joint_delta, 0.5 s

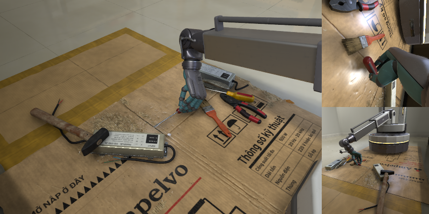R joints 14 71 308 -162 99 -21, 718 -96 44, 27 42 -87, -96 11 -24, 15, tips 15 31 122, 21 62 123, 3 59 123, -13 54 120, -28 56 107. Torso joints 10. Camera 325 434 655, 51 -53 -68, -72 -69 0

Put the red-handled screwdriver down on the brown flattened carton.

R499488507500489497485t505543475i499472489m502480490r500499500l500499500
